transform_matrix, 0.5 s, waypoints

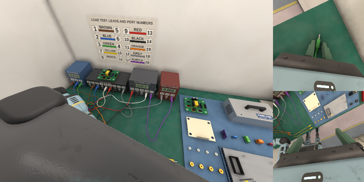R 377 -210 493, 0 0 -100, 0 -100 0, 110. L 150 617 25, -45 22 -86, 43 90 1, 24. Base. Head 28 47. Camera 117 37 616, 60 31 -73, 46 -89 0
right matrix: 1.000 0.001 0.001 0.377 0.001 -1.000 -0.002 -0.210 0.001 0.002 -1.000 0.493; gripper: 0.110
left matrix: -0.780 0.431 -0.455 0.150 0.368 0.903 0.224 0.617 0.507 0.007 -0.862 0.025; gripper: 0.024
base: 0.000 0.000 0.000
head: 0.480 0.822

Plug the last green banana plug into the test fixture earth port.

right matrix: 1.000 0.001 0.001 0.377 0.001 -1.000 -0.002 -0.210 0.001 0.002 -1.000 0.494
left matrix: -0.779 0.432 -0.455 0.150 0.367 0.902 0.227 0.616 0.508 0.010 -0.861 0.010; gripper: 0.000
